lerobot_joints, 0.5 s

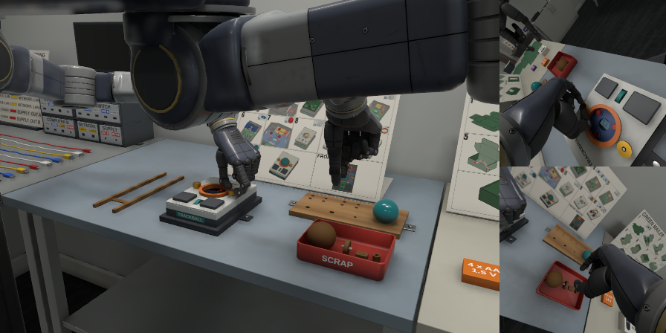R joints 97 100 -87 133 74 -56 45, 370 -294 154, 0 0 -100, 100 0 0, 12, tips 15 28 124, 15 66 126, 6 44 74, -10 40 66, -21 39 59. L joints 17 75 -88 77 106 -68 -61, 427 -53 49, 1 0 -100, 41 91 0, 5, tips 18 -33 106, 18 -61 108, 6 -44 64, -10 -42 57, -22 -41 52. Torso joints 518. Base. Camera -270 -466 382, 83 45 -32, 48 -88 0
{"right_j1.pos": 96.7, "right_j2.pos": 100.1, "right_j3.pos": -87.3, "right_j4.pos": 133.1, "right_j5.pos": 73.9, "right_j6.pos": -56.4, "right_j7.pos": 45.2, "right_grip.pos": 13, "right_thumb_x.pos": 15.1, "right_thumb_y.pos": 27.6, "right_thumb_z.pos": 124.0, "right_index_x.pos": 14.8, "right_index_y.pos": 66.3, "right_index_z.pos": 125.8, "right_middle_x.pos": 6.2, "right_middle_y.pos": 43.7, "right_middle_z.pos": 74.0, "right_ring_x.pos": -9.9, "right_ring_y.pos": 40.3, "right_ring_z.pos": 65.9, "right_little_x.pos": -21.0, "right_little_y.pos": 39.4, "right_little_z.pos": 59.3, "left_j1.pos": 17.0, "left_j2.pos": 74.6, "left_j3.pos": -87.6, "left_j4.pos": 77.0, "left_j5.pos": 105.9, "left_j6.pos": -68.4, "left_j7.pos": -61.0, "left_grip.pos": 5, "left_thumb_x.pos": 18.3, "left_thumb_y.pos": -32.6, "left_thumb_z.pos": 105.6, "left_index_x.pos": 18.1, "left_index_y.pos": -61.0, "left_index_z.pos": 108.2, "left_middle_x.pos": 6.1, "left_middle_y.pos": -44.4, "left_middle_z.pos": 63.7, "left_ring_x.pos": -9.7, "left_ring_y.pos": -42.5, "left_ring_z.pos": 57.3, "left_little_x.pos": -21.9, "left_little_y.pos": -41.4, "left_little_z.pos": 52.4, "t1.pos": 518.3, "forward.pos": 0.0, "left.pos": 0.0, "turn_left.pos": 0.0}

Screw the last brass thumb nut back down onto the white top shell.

{"right_j1.pos": 96.7, "right_j2.pos": 100.0, "right_j3.pos": -87.5, "right_j4.pos": 133.1, "right_j5.pos": 73.8, "right_j6.pos": -56.3, "right_j7.pos": 45.2, "right_grip.pos": 13, "right_thumb_x.pos": 15.2, "right_thumb_y.pos": 27.1, "right_thumb_z.pos": 124.0, "right_index_x.pos": 14.6, "right_index_y.pos": 66.0, "right_index_z.pos": 125.7, "right_middle_x.pos": 5.8, "right_middle_y.pos": 43.4, "right_middle_z.pos": 73.5, "right_ring_x.pos": -9.9, "right_ring_y.pos": 40.2, "right_ring_z.pos": 65.7, "right_little_x.pos": -20.7, "right_little_y.pos": 39.4, "right_little_z.pos": 59.3, "left_j1.pos": -8.1, "left_j2.pos": 79.7, "left_j3.pos": -88.6, "left_j4.pos": 45.3, "left_j5.pos": 112.6, "left_j6.pos": -104.1, "left_j7.pos": -121.9, "left_grip.pos": 0, "left_thumb_x.pos": 17.2, "left_thumb_y.pos": -35.8, "left_thumb_z.pos": 104.6, "left_index_x.pos": 19.2, "left_index_y.pos": -54.0, "left_index_z.pos": 104.1, "left_middle_x.pos": 6.1, "left_middle_y.pos": -44.5, "left_middle_z.pos": 63.2, "left_ring_x.pos": -10.7, "left_ring_y.pos": -43.1, "left_ring_z.pos": 56.1, "left_little_x.pos": -21.9, "left_little_y.pos": -42.2, "left_little_z.pos": 50.8, "t1.pos": 519.1, "forward.pos": -0.2, "left.pos": 0.0, "turn_left.pos": 0.0}
